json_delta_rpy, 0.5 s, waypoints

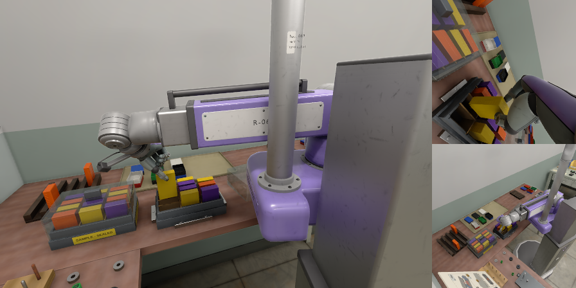R 138 473 152, 15 -48 -87, 96 30 0, 2, tips 15 30 122, 16 63 122, 7 32 70, -8 28 65, -17 31 56. Base. Camera -431 292 441, 95 2 -33, 1 -100 -5

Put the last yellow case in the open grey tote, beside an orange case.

{"arm": {"position": {"x": -5.0, "y": -0.8, "z": -14.8}, "rotation": {"roll": 0.6, "pitch": -3.4, "yaw": -1.3}, "grip": 0.00, "thumb": {"thumb_x": 1.3, "thumb_y": 12.8, "thumb_z": -3.9}, "index": {"index_x": 1.3, "index_y": -10.0, "index_z": -1.8}, "middle": {"middle_x": 0.0, "middle_y": -0.3, "middle_z": 0.4}, "ring": {"ring_x": -0.1, "ring_y": 0.2, "ring_z": -0.5}, "little": {"little_x": 0.6, "little_y": -0.3, "little_z": 1.2}}, "base": {"forward": -0.1, "left": -0.3, "turn_left": 0.0}}
